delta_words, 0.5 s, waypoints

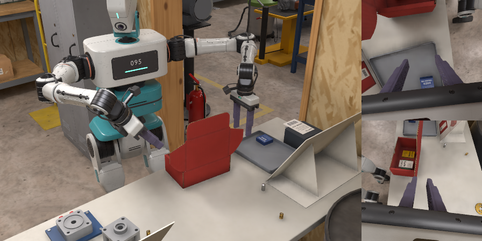R -91 726 1160, 54 77 36, 50 6 -86, 25. L 244 877 1498, 0 100 0, -52 0 85, 68. Base. Camera 1812, -1 49 87, 100 2 0

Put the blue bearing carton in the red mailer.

R right 0 L right 105 down 5 away 65 cw 1 B500500500
